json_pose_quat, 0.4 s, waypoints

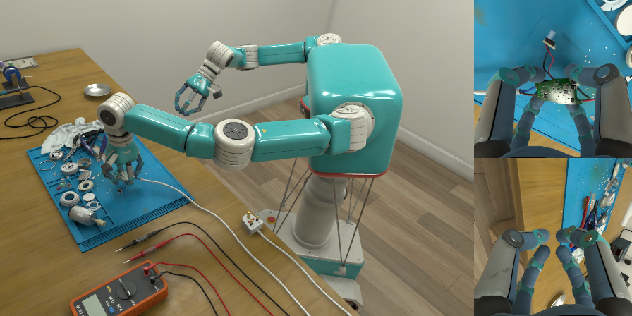R 552 92 106, 46 50 -73, 87 -9 48, 15, tips 0 -14 123, 14 0 123, 0 14 123, -14 0 123. L 644 374 44, 0 0 -100, 75 67 0, 33, tips 0 26 123, 20 0 122, 0 -20 122, -27 0 122. Camera 319 1090 733, 3 -78 -62, -99 -11 9
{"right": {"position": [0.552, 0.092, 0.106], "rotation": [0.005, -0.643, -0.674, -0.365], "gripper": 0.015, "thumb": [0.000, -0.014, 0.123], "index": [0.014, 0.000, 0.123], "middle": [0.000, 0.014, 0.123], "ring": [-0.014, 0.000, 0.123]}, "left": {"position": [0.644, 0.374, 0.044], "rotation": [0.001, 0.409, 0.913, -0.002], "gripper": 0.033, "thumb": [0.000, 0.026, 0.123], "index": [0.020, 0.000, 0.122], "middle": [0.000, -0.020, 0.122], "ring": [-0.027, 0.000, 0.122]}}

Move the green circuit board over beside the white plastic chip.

{"right": {"position": [0.551, 0.092, 0.106]}, "left": {"position": [0.642, 0.375, 0.047], "rotation": [0.000, 0.409, 0.913, -0.002], "gripper": 0.018, "thumb": [0.000, 0.023, 0.122], "index": [0.019, 0.000, 0.122], "middle": [0.000, -0.017, 0.121], "ring": [-0.026, 0.000, 0.122]}}
